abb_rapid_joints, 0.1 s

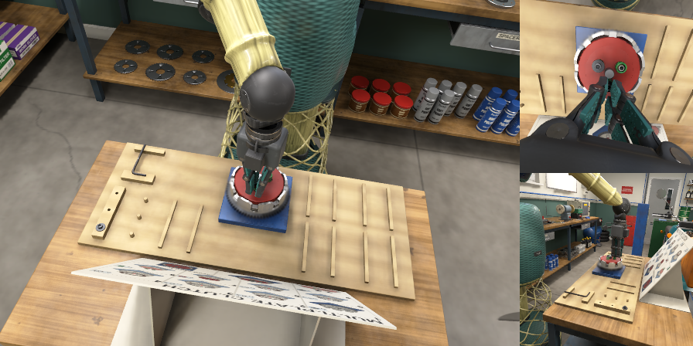R joints 148 4 34 100 -23 -58 48, 692 37 124, -1 0 -100, 11 99 0, 8. Torso joints 471. Camera 1171 104 752, -62 -8 -78, -23 97 8
MoveAbsJ [148.4,3.6,34.0,99.6,-23.2,-57.5,47.9], vmax, fine, tool0;
g_MoveTo 8.0;
Set_torso [471.1];

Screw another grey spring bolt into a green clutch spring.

MoveAbsJ [152.2,-1.9,27.9,100.0,-14.0,-55.7,69.7], vmax, fine, tool0;
g_MoveTo 0.1;
